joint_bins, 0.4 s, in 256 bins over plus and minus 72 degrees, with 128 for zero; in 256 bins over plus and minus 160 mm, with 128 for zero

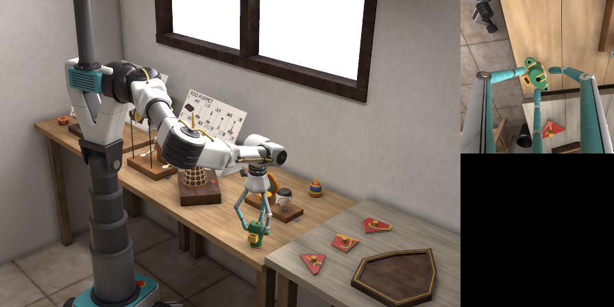R joints 101 130 -120 113 -105 72 -141, 140 -563 83, 0 0 -100, 61 -79 0, 58, tips 0 -36 199, 31 18 200, -30 18 200. Torso joints 398. Base. Camera -1298 -1364 1104, 77 48 -42, 53 -85 0

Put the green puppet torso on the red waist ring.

128 128 128 128 128 128 128 64 128 134 128 122 125 128 134 124 128 128 128 128 128
